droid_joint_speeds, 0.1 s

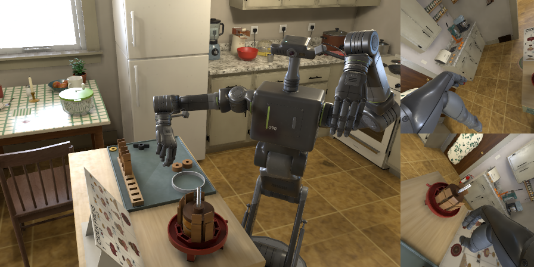R joints 56 73 -35 105 89 -74 -29, 465 -369 269, 21 -17 -96, 64 77 0, 23, tips 15 28 125, 24 66 126, 6 66 126, -10 41 65, -21 39 60. L joints 118 23 -52 57 62 -113 26, 530 213 590, 0 0 -100, -100 0 0, 96, tips 15 12 123, 21 -106 124, 4 -106 125, -13 -107 122, -28 -104 102. Torso joints 364. Base. Camera 1484 210 999, -82 -35 -46, -40 91 3

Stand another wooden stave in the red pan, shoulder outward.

[-0.67, 0.83, 0.05, -0.04, 0.68, 0.76, -0.62, 0.76, 0.000, 0.000, 0.000, 0.000, 0.000, 0.000, 0.000, 0.000, 0.000, 0.000, 0.000, 0.000, 0.000, 0.000, 0.000, 0.00, 0.00, 0.00, 0.00, 0.00, 0.00, 0.00, 0.00, 0.000, 0.000, 0.000, 0.000, 0.000, 0.000, 0.000, 0.000, 0.000, 0.000, 0.000, 0.000, 0.000, 0.000, 0.000, 0.000, 0.000, 0.000, 0.00]
